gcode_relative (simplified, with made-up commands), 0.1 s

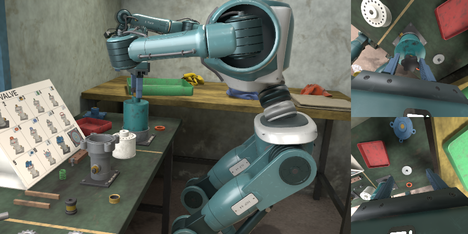R 530 -323 875, 0 0 -100, -14 -99 0, 85. L 403 -96 815, 0 -1 -100, 54 -84 1, 51. Base. Camera 77 1071 1057, 14 -95 -26, -99 -16 5

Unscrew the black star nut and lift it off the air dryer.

T2 G91 G1 X0.4 Y-0.2 Z-0.8 A0.0 B0.0 C-11.7 S50.5
